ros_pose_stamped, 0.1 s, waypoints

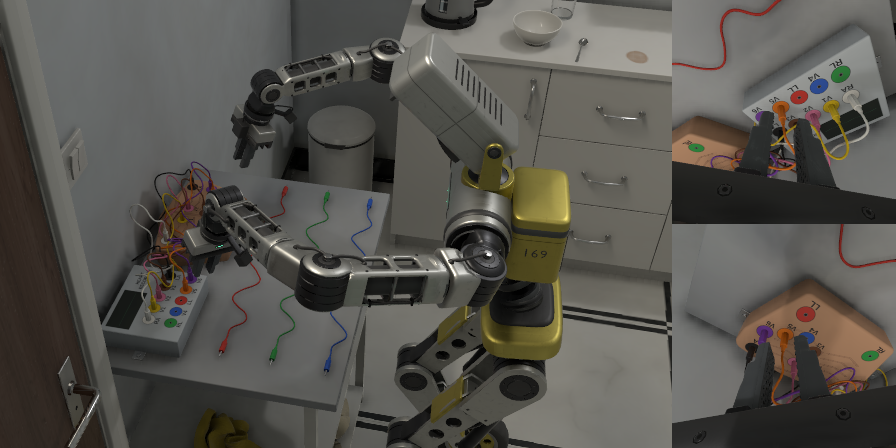R 599 -239 155, 32 6 -94, -66 73 -18, 21. L 591 139 153, 31 -10 -94, 73 66 17, 21. Base. Camera 135 1433 1436, 11 -75 -65, -99 -15 1
right_pose: {position: {x: 0.5986, y: -0.2387, z: 0.1548}, orientation: {x: -0.369, y: 0.915, z: -0.031, w: 0.163}}
right_gripper: {position: 0.0205}
left_pose: {position: {x: 0.5909, y: 0.1385, z: 0.1534}, orientation: {x: 0.413, y: 0.895, z: 0.019, w: 0.165}}
left_gripper: {position: 0.0205}
base: {forward: 0.0000, left: 0.0000, turn_left: 0.000}

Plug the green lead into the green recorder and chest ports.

right_pose: {position: {x: 0.5407, y: -0.2575, z: 0.1748}, orientation: {x: -0.450, y: 0.885, z: -0.103, w: 0.050}}
left_pose: {position: {x: 0.5370, y: 0.1607, z: 0.1734}, orientation: {x: 0.490, y: 0.865, z: 0.096, w: 0.051}}
